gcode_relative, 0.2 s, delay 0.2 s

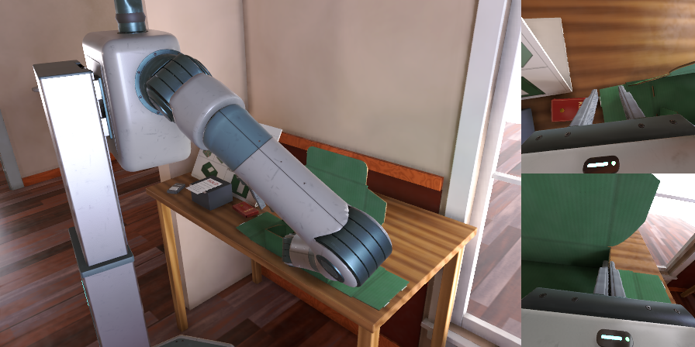R 510 -279 48, 89 17 -43, 19 -98 0, 2. L 440 90 44, 33 -11 -94, 21 -96 19, 50. Base. Camera -185 -1005 729, 44 80 -41, 87 -50 -4

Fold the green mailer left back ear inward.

T1 G91 G1 X0.0 Y0.0 Z0.0 A0.0 B0.0 C0.0 S0.0
T2 G91 G1 X11.1 Y-9.1 Z0.0 A-0.5 B-2.3 C0.8 S49.8
